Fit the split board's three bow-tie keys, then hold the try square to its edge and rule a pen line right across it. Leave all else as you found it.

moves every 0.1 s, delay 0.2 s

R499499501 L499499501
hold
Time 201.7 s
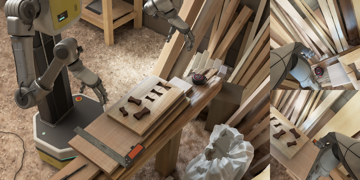C543 R455732488500600500587500450104t509490633i525612635m507613635r489613631e378748502 L555722571500600500413500550104t509510633i525388635m506387635r489387631e524699668

Lr499511501
Lr499545493
Li501500500r500564468
Lr501555443
Lr502526449
hold
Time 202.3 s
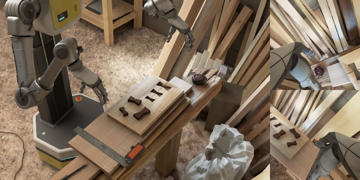C543 R455732488500600500587500450104t509490633i525612635m507613635r489613631e378748502 L555722571500600500413500550104t509510633i525388635m506387635r487443613e524699668

hold
Lr500500497
Ri499500500m500498500
Ri497500500m499479498r500489501
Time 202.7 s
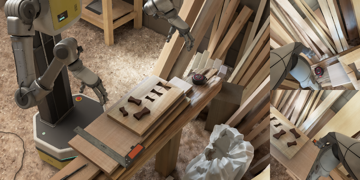C543 R455732488500600500587500450104t509490633i525612635m507613635r489613631e378748502 L555722571500600500413500550104t509510633i526388635m506387635r489457572e524699668

Ri494500500m498453484r499455493
Ri493500499m500441458r499436468
Rm501457454r500445443
Rm502481466r501474448
Rr501494475
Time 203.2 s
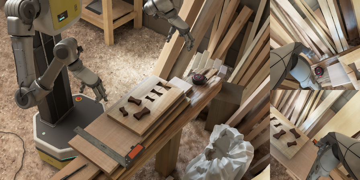C543 R455732488500600500587500450078t509490633i518612634m505556608r488557613e378748502 L555722571500600500413500550104t509510633i526388635m506387635r489457571e524698668

Rm500498493r501499493
Rm500500495r501501497
B500499499
Rr500501498 B503491495
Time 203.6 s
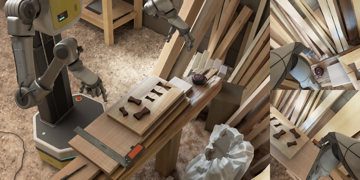C543 R455732488500600500587500450073t509490633i517612634m506546583r489542574e378748502 L555722571500600500413500550104t509510633i526388635m506387635r489457571e524698668

B507477488
B510462481
B513451474
B515445471
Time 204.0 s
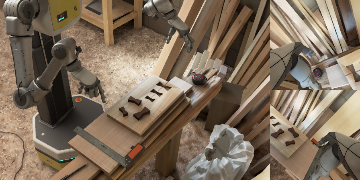C543 R451731482500600499586500448074t509490633i517612634m507547581r489543571e372748494 L553722562500600499414500552104t509510633i526388635m506387635r489457571e523699655

B515444470
R500498503 B514448472
B511457476
B508469483
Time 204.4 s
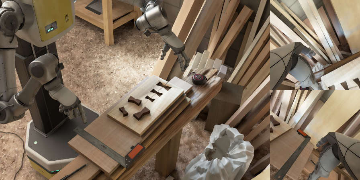C543 R433732452500600501581500441074t509490633i517612634m507547581r489543571e355748473 L541722523500600501419500559104t509510633i526388635m506387635r489457571e520698620

B504484491
hold
hold
hold
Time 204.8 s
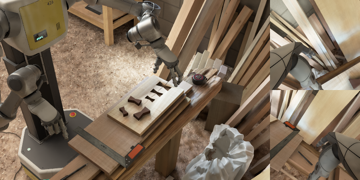C543 R422732439500600501579500438074t509490633i517612634m507547581r489543571e349748465 L533722505500600501422500562104t509510633i526388635m506387635r489457571e518698608

hold
hold
hold
hold
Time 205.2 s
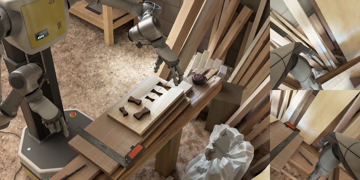C543 R423732440500600500578500438074t509490633i517612634m507547581r489543571e348748465 L534722507500600500422500562104t509510633i526388635m506387635r489457571e518699608

hold
hold
hold
hold
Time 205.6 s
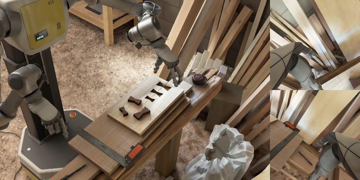C543 R423732440500600500578500438074t509490633i517612634m507547581r489543571e348748465 L534722507500600500422500562104t509510633i526388635m506387635r489457571e518698608

hold
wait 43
R501507497500501500500t500504501i499492502 L497502500500504500500t501496501i500503501m500502500
R504516494500503500500t501508501i499489502 L494506499500509500500t501493501i500506501m500506500
R507527490500505500500t502511500i500486501 L492510498500514500500i500505500m500509500
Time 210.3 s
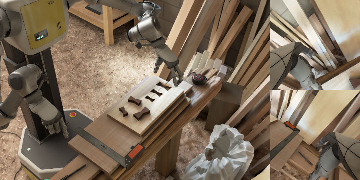C543 R423732440500600500578500438074t509490633i517612634m507547581r489543571e348749466 L534722507500600500422500562104t509510633i526388635m506387635r489457571e518699608

R510535486500506500500t502511500i500488499 L491512497500517500500t501496500i500503500m500505500
R512542483499506500500t501509500i500490497 L490513497500518500500t501497500i500503500m500505500
R513544482499507499500t502509497i500491493 L490513497499518500500t500498500i500501500m500502500
R513545482499507499500t502510494i500491491 L490513497499518500500t500486501i499508501m500508500r500500498
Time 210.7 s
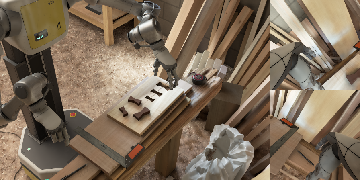C543 R427745434499600501574501432052t511503634i516595635m507547581r489543571e345751471 L531727505500600501437500578092t510503634i526393636m506395635r489457571e517700611

R512544482499508499500t502510490i500491491 L491513498500518500500t500499500i500501500m500501500r501500500
R512543483499507500500t503510491i501490495 L491512497500518500500t500497500i500501500m500502500
R511539484499506500500t502510494i501490498 L490513497499518501500t499506499i500499499m500497500r500500501
R508529487499505499500t502509497i501490499 L490513497499517501500
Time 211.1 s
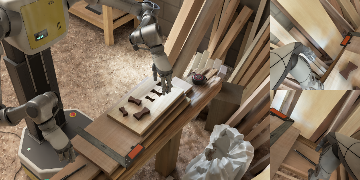C543 R432764427500600501566501425033t514515626i516583625m507547581r489543571e345754477 L527733504501600501460500592080t511496635i525398636m506400635r489457570e517701614

R505519492499504499500i500494500 L490513497500517500500
R503509497t501504500i501495500 L490512497500518500500
R501502499t500504500 L490512497499518500500
Rt500502500 L490512497499518500500
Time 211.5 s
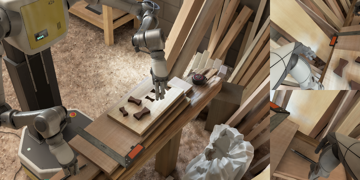C543 R436776422499600501561501421019t515525622i517573624m507547580r489543571e347755479 L523739502500600500485500599086t510500634i525398635m506398635r489457571e517700614

Rt501504500i500499500 L490513497500518500500
Rt500501500i500498499 L490513496500518500500
Rt500508498i501491496m500500498r500500498 L490513496500518500500
Rt500502500i499500500m500500499r501500500 L490513497500518501500
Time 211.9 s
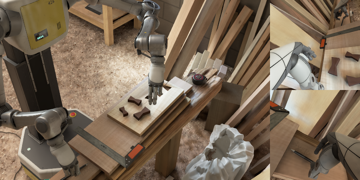C543 R436776422500600500561500421014t516529622i518570624m507547580r489543571e347755479 L519745501500600500512500599086t510500634i525398635m506398635r489457571e517700612

Rt500504499i500497499r500500499 L490512498500517501500
Rt500499501i499505502m500500501r500500501 L490512497500517500500
L490512497500518500500
L490513497500518500500
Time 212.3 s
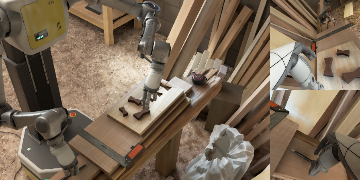C543 R436776422500600500561500421008t517532621i518567623m507547579r490543571e347755479 L515751499500600500537500593086t510500634i525398635m506398635r489457571e517700608

L490513497500518500500
L490513497500518500500
L490511497500517500500
L492510498500514500500
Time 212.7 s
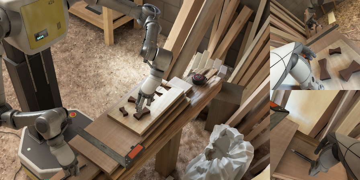C543 R436776421500600500561500421011t517532622i518570624m507547580r489543571e347755479 L511757498500600500561500579086t510500634i525398635m506398635r489457571e517701601

L494507498500511500500
L497503500
hold
R499499501 L499499501
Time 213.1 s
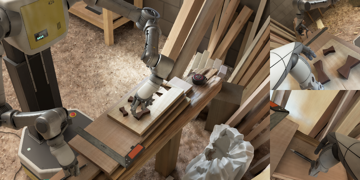C543 R436776421500600500561500421011t517532622i518570624m507547580r489543571e347755479 L509761496499600500575501566086t510500634i525398635m506398635r489457571e516702596

hold
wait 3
R499498501
hold
hold
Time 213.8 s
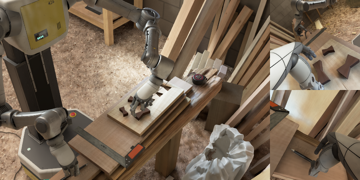C543 R436776422500600500561500421011t517532622i518570624m507547580r489543571e347755480 L508761496499600500575501566086t510500634i525398635m506398635r489457571e516702596

hold
L498505500500501499500e500499496
L498512499
L498515499
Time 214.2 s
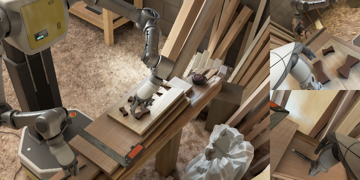C543 R436776422500600500561500421011t517532622i518570624m507547580r489543571e347755480 L508762496500600500575500566086t510500634i525398635m506398635r489457571e516702596

L499514500
L499508501
hold
L499499501
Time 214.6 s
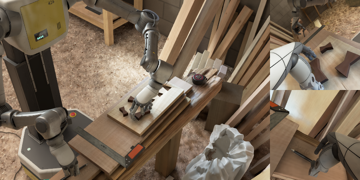C543 R436776422500600500561500421011t517532622i518570624m507547580r489543571e347755479 L508767496500600500575500566086t510500634i525398635m506398635r489457571e515705595

Lt500499500i500502500m500502500
Lt501496500i500506500m500505500
Lt501492500i500509500m500509500
Lt502490500i500510500m500510500
Lt502489500i500505500m500511500
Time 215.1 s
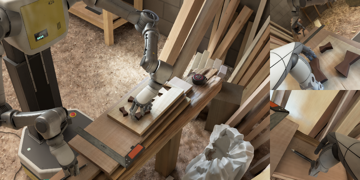C543 R436776422500600500561500421011t517532622i518570624m507547580r489543571e347755479 L508767496500600500575500566077t511497634i525404635m506403635r489457571e515705595

Lt500496500i500502500m500501500
Lt500487500i500505500m500503499r500499498
Lt501479499i499510500m500508498r500500497
L499498501t501477499i499511500m500510499r500500497
L499490501t501477499i499513500m500512499r500500497
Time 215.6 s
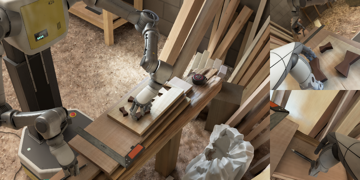C543 R436776422500600500561500421011t517532622i518570624m507547580r489543571e347755479 L508767496500600500575500566072t511494634i526406635m507406635r489456570e515705595

L500483502500499500500t501477498r500500497
L503481507500494500500t501477498r500500497
L507484513500488500500t501476498r500499497
L509490517500484500500t501476498r500499497
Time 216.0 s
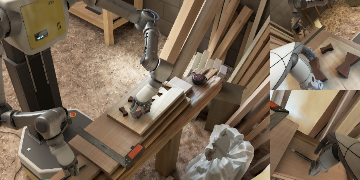C543 R436776422500600500561500421011t517532622i518570624m507547580r489543571e347755479 L508763496500600500574500567070t511493634i526407636m507406635r489456566e516702598

L510496519500482500500t501476498r500499497
L510499519500482500500t501476498r500499497
L510500519500482500500t501477498
L510499519499482500500t501476498r500499498
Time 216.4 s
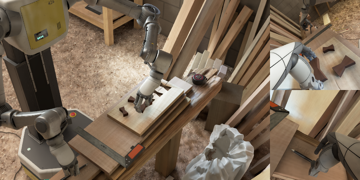C543 R436776422500600500561500421011t517532622i518570624m507547580r489543571e347755480 L512760503500600500556499583070t511493634i526407636m507406635r489455562e517702610

L510499519499482500500t501476498r500499499
L510499519500482500500t501476498
L510500519500482500500t501477498
L510500519500482500500t501477498
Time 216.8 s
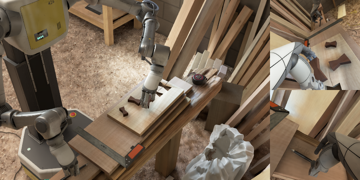C543 R436776422500600500561500421011t517532622i518570624m507547580r489543571e347755479 L517760511500600500532500595070t511493634i526407636m507406635r489454560e515703622

L510500519500482500500t501476498
L510499519500482500500t501476498
L510499519500482500500t501476498
L510499519500482500500t501477498
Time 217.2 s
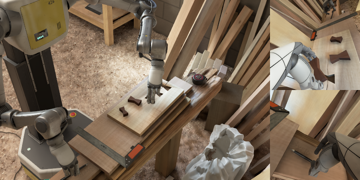C543 R436776422500600500561500421011t517532622i518570624m507547580r489543571e347755479 L522760519500600500506500600070t511493634i526407636m507406635r489454560e512705632

L509500519500482500500t501477498
L509500518500483499500t501476498
L510500518501483499500t501476498
L510499518501482500500t501476498
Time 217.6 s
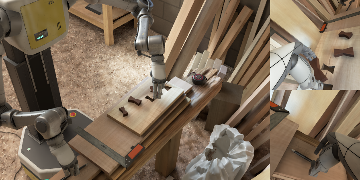C543 R436776422500600500561500421011t517532622i518570624m507547580r489543571e347755479 L526760527499600500479500598070t511493634i526407636m507406635r489454560e507708640

L510499519500482500500t501477498
L510500519500482500500t501477498e492505511
L510499519500482499500t501476498
L509499518500482499500t501476498
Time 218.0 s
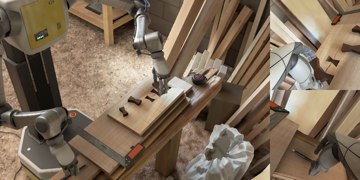C543 R436776422500600500561500421011t517532622i518570624m507547580r489543571e347755479 L531760535499600499454500589070t511493634i526407636m507406635r489454560e503711645

L509499518500482500500t501476498
L509500518501483500500t501477498
L509500517501484500500t501477498
L506504512501488499500t501476498
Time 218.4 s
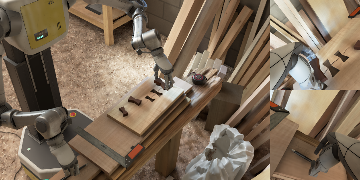C543 R436776422500600500561500421011t517532622i518570624m507547580r489543571e347755479 L536760542499600499432500574070t511493634i526407636m507406635r489454560e500714649

L503508507500493499500t501476498
Lt501476498
Lt501477498
L499500500501500500500t501477498
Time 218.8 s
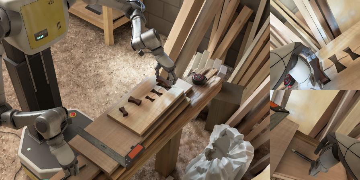C543 R436776422500600500561500421011t517532622i518570624m507547580r489543571e347755479 L538762547500600499422500563070t511493634i526407636m507406635r489454560e497716650

Lt501476498
Lt501476498
Lt501476498
Lt501476498
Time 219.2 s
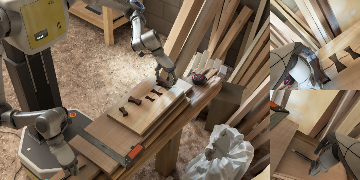C543 R436776422500600500561500421011t517532622i518570624m507547580r489543571e347755479 L538762547500600500422500563070t511493634i526407636m507406635r489454560e498716649

L499498500t501476498
Lt501476498
Lt501476498
Lt501476498
Lt501476498
Lt501476498
L498501500t501476498
L498506499499500500500t501476498
L498509499t501476498
L499507500t501476498
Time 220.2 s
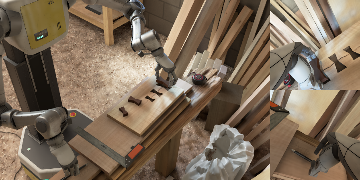C543 R436776422500600500561500421011t517532622i518570624m507547580r489543571e347755479 L538764547500600500422500563070t511493634i526407636m507406635r489454560e497717649

L499505501t501476498
L499504500t501476498
L499504500t501476498
L499504500t501476498
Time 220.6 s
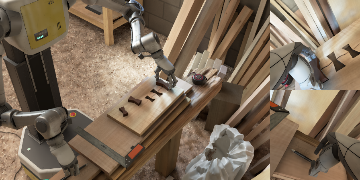C543 R436776422500600500561500421011t517532622i518570624m507547580r489543571e347755479 L538767547500600499422500563070t511493634i526407636m507406635r489454560e496719649

L499503500t501476498
Lt501476498
Lt501476498
Lt501476498
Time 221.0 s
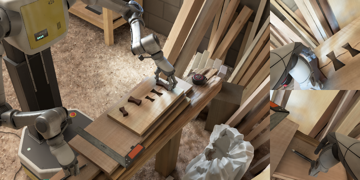C543 R436776422500600500561500421011t517532622i518570624m507547580r489543571e347755479 L538768547500600499422500562070t511493634i526407636m507406635r489454560e495719649

Lt501476498
Lt501488500i500506500m500506499
Lt500499500i500501500m500501500
Lt500501500i500499500m500499500
hold
Lt500500501i500499500m500499500
Lt500501500i500499500m500498500
Lt500502500i500497500m500497500
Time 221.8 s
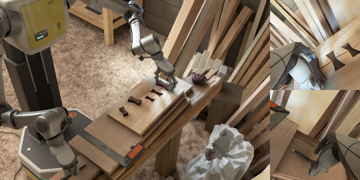C543 R436776422500600500561500421011t517532622i518570624m507547580r489543571e347755479 L538768547500600499422500562075t511496634i526405636m507405635r489454560e495719649

Lm500497500
L499497500t500501500m500497500
L499492500
L499491500t501497500i500503500m500504500r500503511
